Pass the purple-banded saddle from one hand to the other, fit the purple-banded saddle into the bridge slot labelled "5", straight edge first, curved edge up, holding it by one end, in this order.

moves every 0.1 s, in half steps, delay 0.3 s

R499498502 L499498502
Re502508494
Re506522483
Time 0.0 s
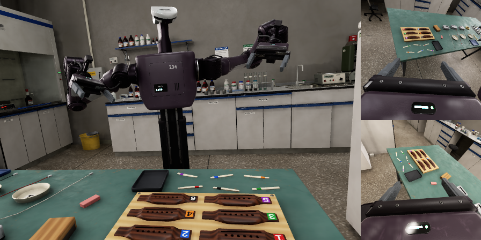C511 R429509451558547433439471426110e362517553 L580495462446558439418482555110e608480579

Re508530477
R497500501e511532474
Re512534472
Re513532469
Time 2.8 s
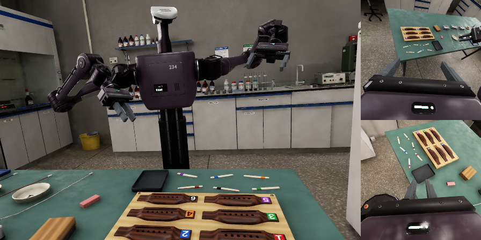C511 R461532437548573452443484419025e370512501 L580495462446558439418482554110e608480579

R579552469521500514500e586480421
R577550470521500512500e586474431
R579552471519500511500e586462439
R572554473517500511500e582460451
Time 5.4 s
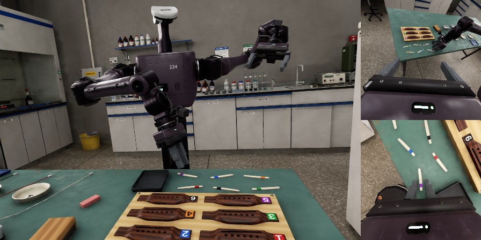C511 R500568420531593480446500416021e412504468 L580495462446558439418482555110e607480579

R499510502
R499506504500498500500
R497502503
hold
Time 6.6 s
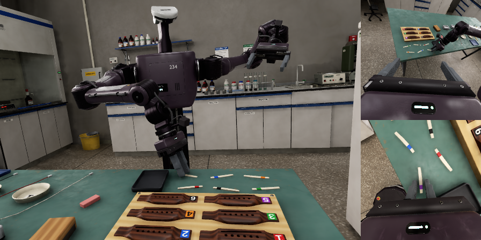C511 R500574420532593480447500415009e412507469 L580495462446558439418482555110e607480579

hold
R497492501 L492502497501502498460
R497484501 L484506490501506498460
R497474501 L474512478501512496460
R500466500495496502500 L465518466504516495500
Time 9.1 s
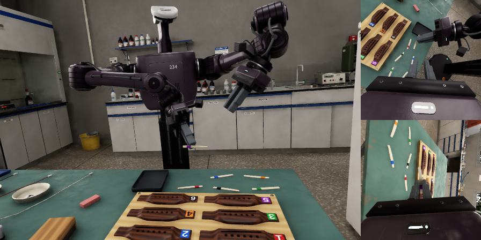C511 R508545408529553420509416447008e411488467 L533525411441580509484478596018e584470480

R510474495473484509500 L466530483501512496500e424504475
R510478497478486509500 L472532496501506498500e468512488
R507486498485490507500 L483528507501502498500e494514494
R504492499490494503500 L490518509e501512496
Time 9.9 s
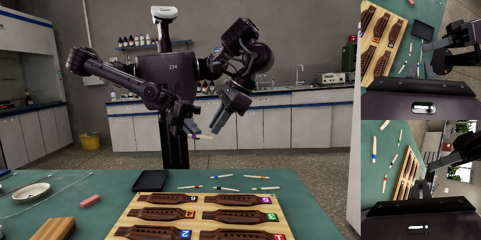C511 R511538405539532414527406478008e413475468 L521535404447583519497476597018e561467471

hold
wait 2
L498500510
hold
hold
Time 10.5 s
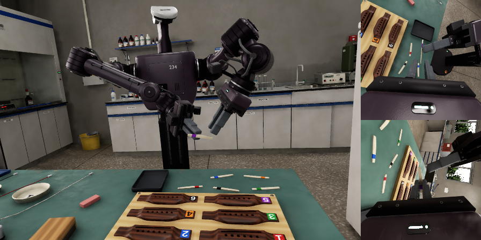C511 R511538405539532414527406477008e413475468 L521535403447583519497476597018e561467471

hold
L494504504
L490510505
L489516507
L489516507500502500500
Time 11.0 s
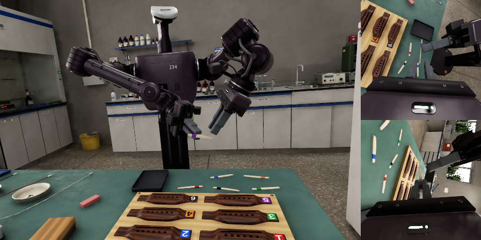C511 R511538405539532414527406477008e413475468 L521536404447583519497476597018e562467471

L491512507
L494508506
hold
hold
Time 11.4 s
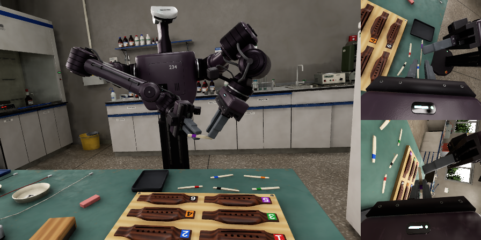C511 R511538405539532414527406477008e413475468 L519539404447583520498476597018e562469470

L498498506500500500482
hold
hold
hold
hold
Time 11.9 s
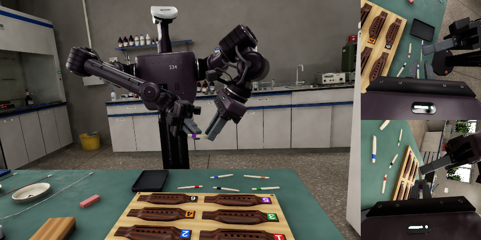C511 R511538405539532414527406477008e413475468 L518540405447583520498476597018e562470470

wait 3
R499498504500500500518
hold
hold
R499498502
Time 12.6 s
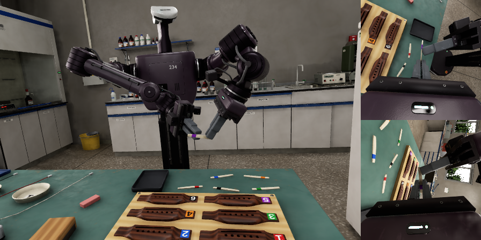C511 R511538405539532414527406477008e413475468 L518540405447583520498476597002e562470470

R499498502
hold
R498498506
R496494511
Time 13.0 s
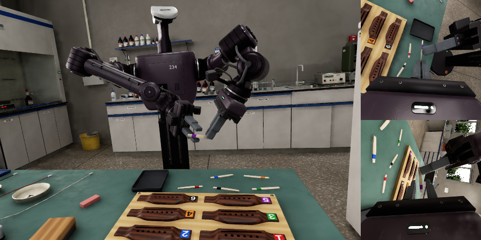C511 R511538405539532414527406477026e413475468 L518540405447583520498476597002e562470470

R488490521 L502502501498500499500
R481486536 L506506496494500498500
R472482549 L514514484489502496500
R461478560 L526522469483506494500
R459480560 L535532455477508492500
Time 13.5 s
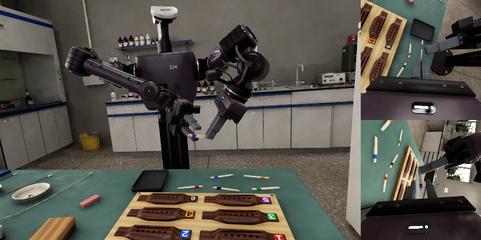C511 R510537408539532414527407477026e410474469 L519540404448583519498477597002e562470470

R462484552 L544540444472510488500
R472490537 L550544437469510487500
R484494520 L552544434466510488500
R495496509 L550544437466510488500
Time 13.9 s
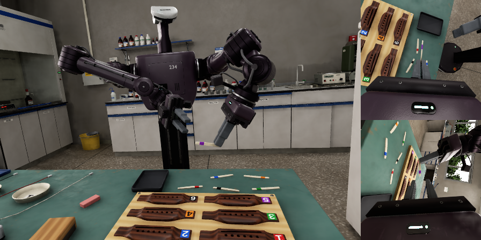C511 R502533420539532414527406477026e401472473 L525546395452587510502490599002e560473469

L544544444470510489500e483550489
L535538455476506491500
L522532468484504492500
L513522481491502497500
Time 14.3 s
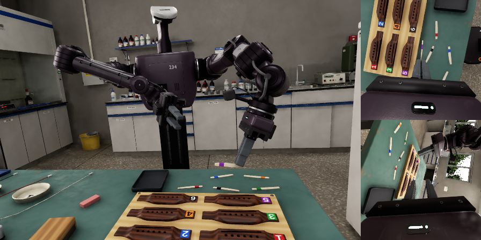C511 R499532424539532414527406477026e399471474 L536556381461592492511513599002e558481467

L502514494
R501498504 L501506503498500499500
hold
L497500508
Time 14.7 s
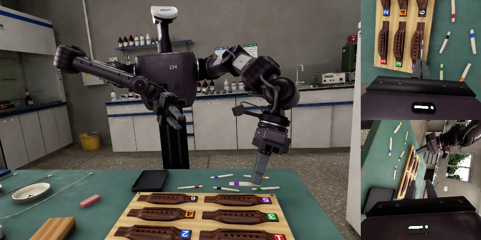C511 R499532424539532414527406477026e399471474 L541563373464592484514522596002e555487466

hold
hold
hold
hold
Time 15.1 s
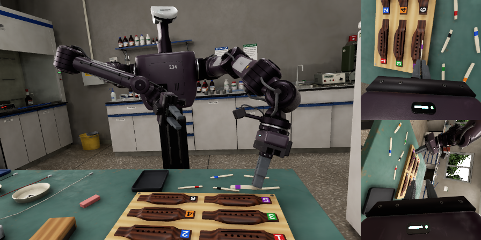C511 R499532424539532414527406477026e399472474 L541564373464592484515523596002e555488466

L499496508
hold
hold
hold
L494498506
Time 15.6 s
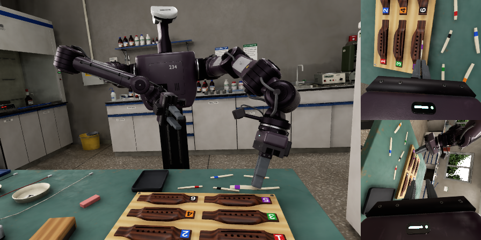C511 R499532424539532414527406477026e399472474 L541563373464592484515523596002e555487466

L487500506
L479502505501500498500
L473504503503500499500
L476506502
L484506503
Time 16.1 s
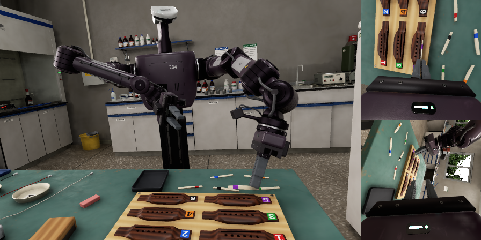C511 R499532424539532414527406477026e399472474 L538564373465592484515522596002e554488466

L492502504
L498502506
L502500507
hold
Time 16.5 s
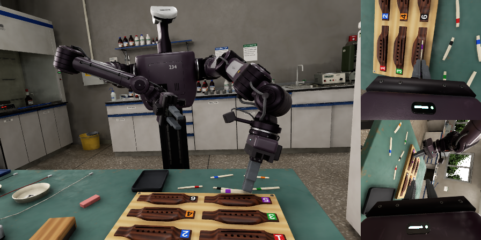C511 R499532424539532414527406477026e399472474 L534565372465592485515521597002e550491465

hold
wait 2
L500498506501498498500
L500500506
hold
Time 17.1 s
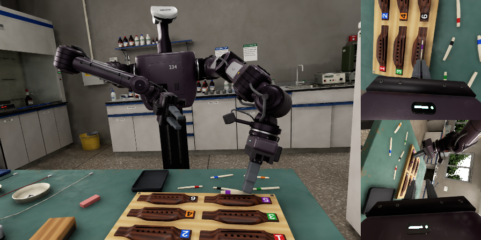C511 R499532424539532414527406477026e399472474 L535566372465592485515521597002e550491466

L497500508e496508499
L499500508e500506500
L502500507e501506503
Le498508499
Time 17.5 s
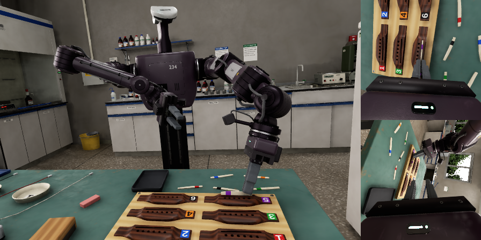C511 R499532424539532414527406477026e399472474 L534566372465593485514521597002e549492465

R499498502 L504498506
L504500506501500498500
hold
L502500505498498495500
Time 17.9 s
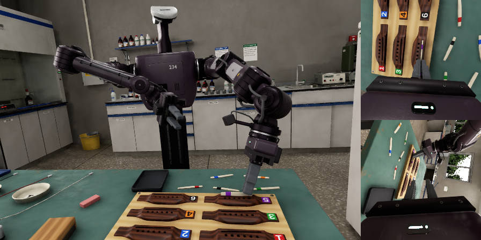C511 R499532424539532414527406477026e399472474 L535567372465593485514521597002e549492466

L502502505498498493500
L502504505498498493500
L501504504498498493500
L501506504498498493500
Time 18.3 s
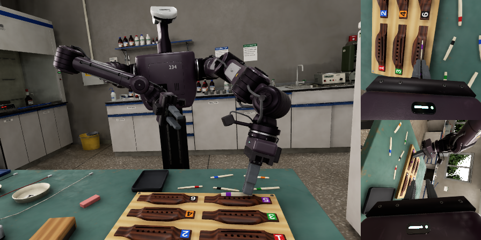C511 R499532424539532414527406477026e399472474 L535567372468594485514520597002e548492465

L501508504498498493500
L501510504498498493500
L500510506498500493500
hold
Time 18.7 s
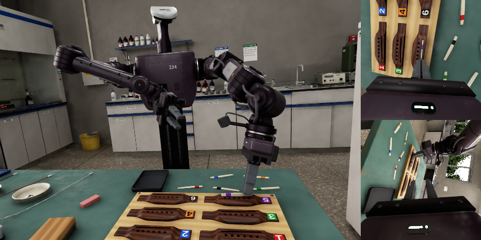C511 R499532424539532414527406477026e399472474 L535567372473595484514520597002e547491465

hold
L500504506
L500500506500500500518
hold
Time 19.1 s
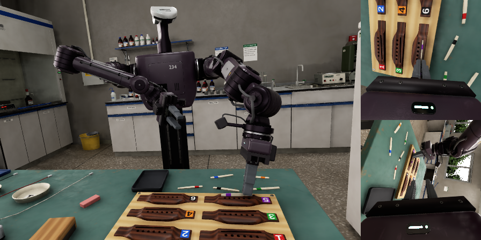C511 R499532424539532414527406477026e399472474 L535567372476595483514521597002e547490465

hold
hold
hold
hold
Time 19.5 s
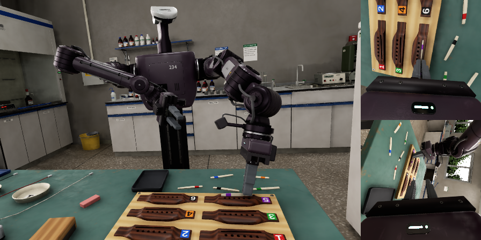C511 R499532424539532414527406477026e399472474 L535567372476596483514520597002e547489465

hold
L499492508
L501486509500500500500
L502478513
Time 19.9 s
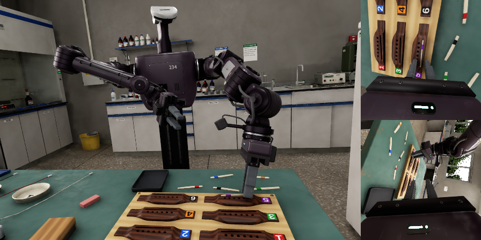C511 R499532424539532414527406477026e399472474 L535568372476596483514521597020e547489465

L501470522
L502458537
L503450550
L502446558
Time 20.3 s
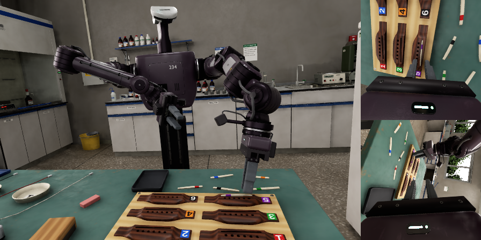C511 R499532424539532414527406477026e399472474 L535563373476596483514521597020e551484466

L500450558
L500464542
L499478527
L499490515
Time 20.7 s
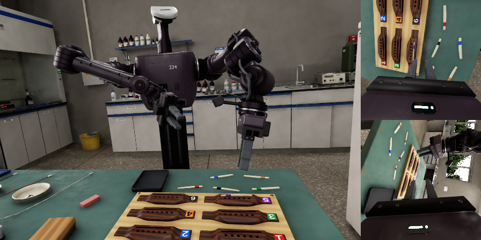C511 R499532424539532414527406477026e399472474 L535552384476595483514521597020e567469472

hold
hold
hold
L499498504
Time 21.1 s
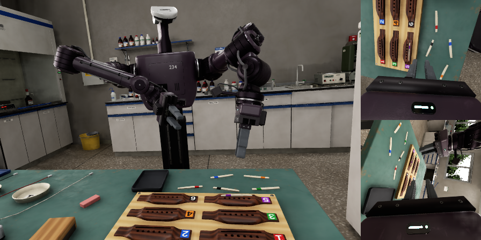C511 R499532424539532414527406477026e399472474 L535550387476595483514521597020e570467474

hold
L498498499
hold
L500500500
hold
L499498504
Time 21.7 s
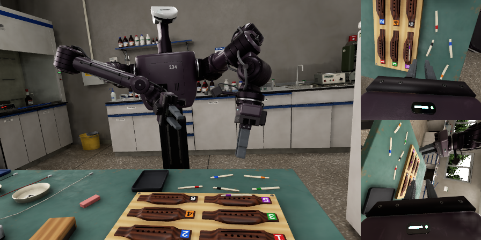C511 R499532424539532414527406477026e399472474 L535550387475596483514520597020e569467473

hold
hold
hold
hold
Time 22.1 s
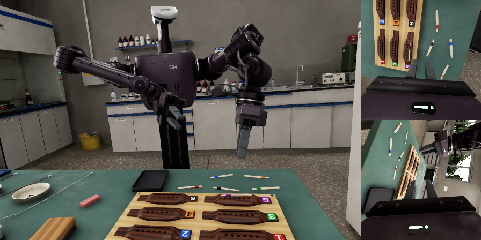C511 R499532424539532414527406477026e399472474 L535550387475596483514520597020e569467473

hold
hold
hold
hold
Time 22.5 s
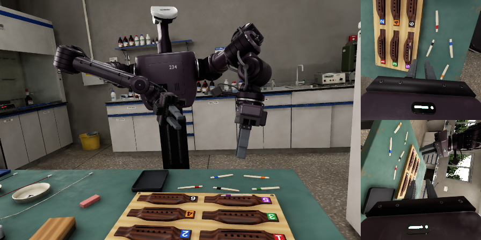C511 R499532424539532414527406477026e399472474 L535550387475596483514520597020e569467473

done
